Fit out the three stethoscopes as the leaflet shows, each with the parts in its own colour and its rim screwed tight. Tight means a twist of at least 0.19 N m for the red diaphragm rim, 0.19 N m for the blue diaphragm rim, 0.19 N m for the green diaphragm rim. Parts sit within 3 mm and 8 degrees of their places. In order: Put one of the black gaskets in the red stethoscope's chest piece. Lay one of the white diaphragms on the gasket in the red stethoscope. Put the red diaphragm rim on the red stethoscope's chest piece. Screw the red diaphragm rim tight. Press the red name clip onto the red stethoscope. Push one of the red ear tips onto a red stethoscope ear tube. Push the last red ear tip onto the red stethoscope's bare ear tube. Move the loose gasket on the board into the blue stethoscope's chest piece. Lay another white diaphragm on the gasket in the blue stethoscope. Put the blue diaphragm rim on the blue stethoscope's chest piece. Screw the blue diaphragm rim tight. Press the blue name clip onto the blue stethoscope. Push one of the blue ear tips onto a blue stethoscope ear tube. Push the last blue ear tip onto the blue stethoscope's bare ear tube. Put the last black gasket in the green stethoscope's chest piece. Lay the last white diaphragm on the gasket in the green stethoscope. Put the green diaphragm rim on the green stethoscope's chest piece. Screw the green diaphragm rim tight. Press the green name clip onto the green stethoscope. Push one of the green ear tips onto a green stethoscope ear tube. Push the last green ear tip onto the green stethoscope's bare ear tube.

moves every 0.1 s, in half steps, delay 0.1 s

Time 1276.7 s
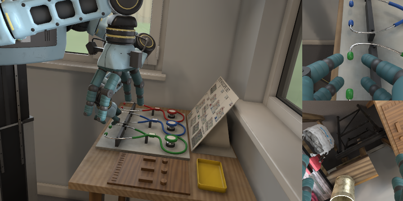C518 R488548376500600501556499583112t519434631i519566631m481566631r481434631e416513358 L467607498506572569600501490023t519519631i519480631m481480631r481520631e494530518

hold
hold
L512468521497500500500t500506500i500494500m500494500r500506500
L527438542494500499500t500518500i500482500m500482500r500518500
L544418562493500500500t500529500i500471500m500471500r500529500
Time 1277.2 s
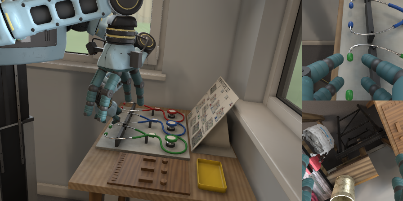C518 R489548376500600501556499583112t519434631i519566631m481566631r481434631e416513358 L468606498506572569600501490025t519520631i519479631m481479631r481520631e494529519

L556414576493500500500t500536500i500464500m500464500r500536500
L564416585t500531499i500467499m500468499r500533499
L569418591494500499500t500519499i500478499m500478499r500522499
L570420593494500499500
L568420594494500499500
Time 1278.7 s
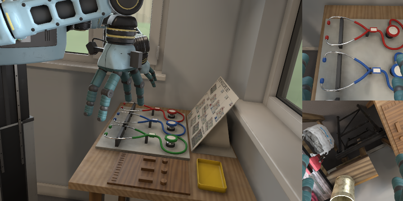C518 R489548376500600501556499583112t519434631i519566631m481566631r481434631e416513358 L496572534505579561600501490112t519566631i519434631m481434631r481566631e462507566

hold
hold
L496498498
hold
hold
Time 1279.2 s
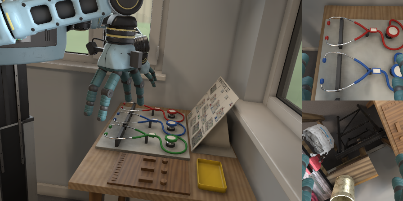C518 R489548376500600501556499583112t519434631i519566631m481566631r481434631e416513358 L496572534505579561600501490112t519566631i519434631m481434631r481566631e462507566

hold
hold
hold
hold
hold
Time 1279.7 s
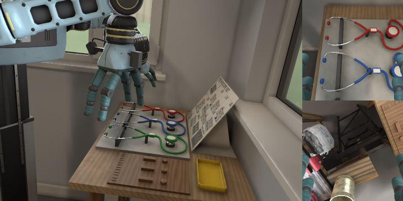C518 R489548376500600501556499583112t519434631i519566631m481566631r481434631e416513358 L496572534505579561600501490112t519566631i519434631m481434631r481566631e462507566

done
